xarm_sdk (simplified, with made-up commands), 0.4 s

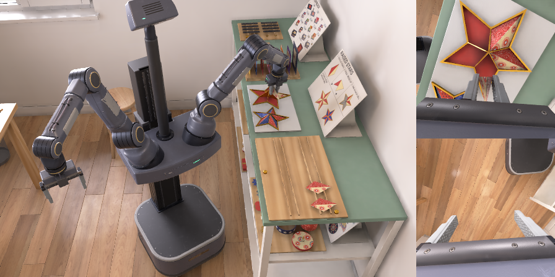R 283 -515 292, 0 0 -100, 0 100 0, 110. L -12 660 81, -13 2 -99, 17 98 -1, 24. Base. Camera 1306 -501 1355, -64 36 -68, 51 86 -3
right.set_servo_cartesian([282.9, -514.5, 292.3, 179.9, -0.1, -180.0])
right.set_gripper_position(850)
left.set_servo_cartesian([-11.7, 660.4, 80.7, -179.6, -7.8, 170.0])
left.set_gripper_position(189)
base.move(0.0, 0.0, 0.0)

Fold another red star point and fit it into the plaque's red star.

right.set_servo_cartesian([283.1, -514.7, 292.2, 180.0, -0.1, -180.0])
left.set_servo_cartesian([-18.5, 663.6, 64.6, -180.0, -8.5, 168.8])
left.set_gripper_position(140)
base.move(0.0, -0.1, 0.0)
